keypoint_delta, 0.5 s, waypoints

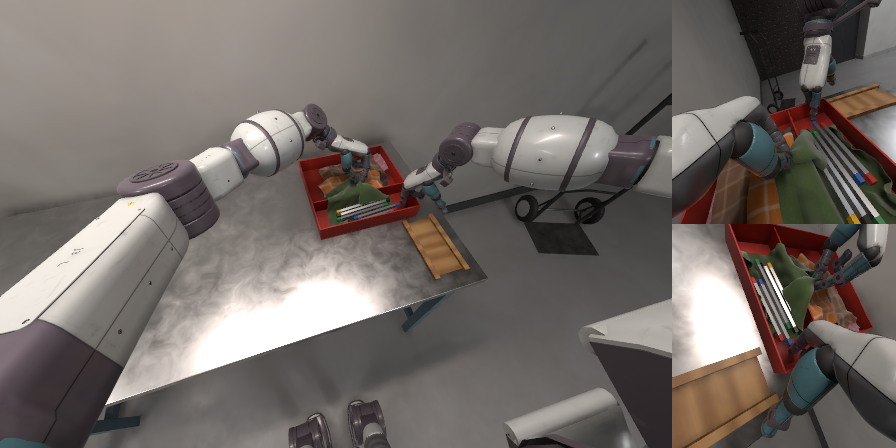R 289 618 516, 35 92 -16, -74 38 55, 85, tips 21 -14 152, 21 130 153, 9 54 93. L 83 591 619, 22 94 -26, -93 13 -33, 0, tips 20 -48 151, 25 -66 153, 8 -56 79. Base. Head -14 54. Camera 673, 0 81 58, 100 0 0

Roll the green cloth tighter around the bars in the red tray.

R488501494496501503503498498t500500500i500499500m500500500 Lt505472488i505526488m500500500 B500500500 E501500
